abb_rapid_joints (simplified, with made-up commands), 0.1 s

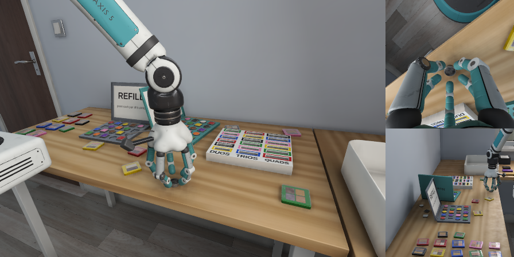R joints 62 20 123 0 37 -59, 266 -382 28, 0 0 -100, 100 -4 0, 39, tips 0 -28 146, 26 -9 146, 16 22 146, -16 22 146, -26 -8 147. Torso joints 531. Base. Camera -115 -586 333, 86 33 -38, 34 -94 -4
MoveAbsJ [61.7,19.9,122.7,0.0,37.3,-59.3], v10, fine, tool0;
g_MoveTo 39.3;
Set_thumb [0.0,-27.9,146.5];
Set_index [25.9,-8.6,146.4];
Set_middle [16.2,22.2,146.3];
Set_ring [-16.2,22.3,146.2];
Set_little [-26.2,-8.4,146.7];
Set_torso [531.4];
Set_base [0.0,0.0,0.0];

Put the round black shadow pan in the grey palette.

MoveAbsJ [61.6,20.4,122.8,0.0,36.7,-59.3], v20, fine, tool0;
g_MoveTo 35.8;
Set_thumb [0.0,-24.9,146.5];
Set_index [22.9,-7.6,146.4];
Set_middle [14.2,20.3,146.3];
Set_ring [-15.2,20.3,146.2];
Set_little [-23.2,-7.4,146.7];
